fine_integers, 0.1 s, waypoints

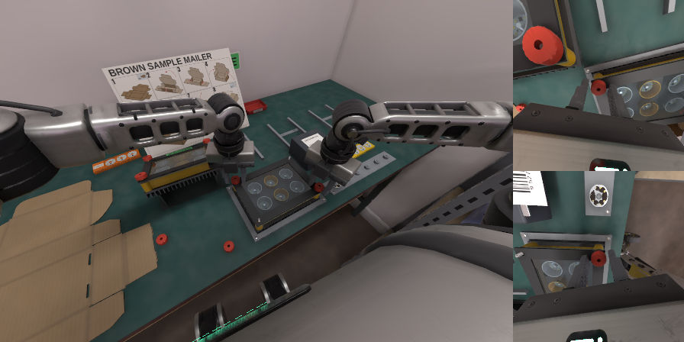R 298 -298 70, -1 0 -100, -93 -37 1, 35. L 412 -89 71, 0 0 -100, -35 -94 0, 36. Base. Head -23 50. Camera 111 -30 462, 59 -25 -77, -39 -92 0
29756,-29752,7022,26007,-17569,-81,3549,41214,-8940,7077,30877,-5630,36,3578,0,0,0,-3958,8714

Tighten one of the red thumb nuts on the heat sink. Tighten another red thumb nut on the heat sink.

29707,-29753,7046,30666,-6662,-43,3548,41243,-8943,7152,30818,6074,29,3578,-24,-10,-4,-3858,8696
